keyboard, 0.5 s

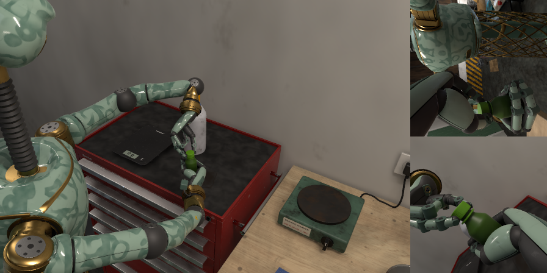R -53 697 852, -64 -11 76, 77 0 64, 0, tips 11 38 101, 18 40 103, 4 40 103. L -35 646 827, 40 73 -55, 80 2 60, 9, tips 12 -25 104, 13 -54 105, 5 -37 52. Camera 867, 1 58 81, 100 -2 0

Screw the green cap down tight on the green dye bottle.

R> thumb -6 -23 12 index 2 18 10 middle 0 7 4 L> x9
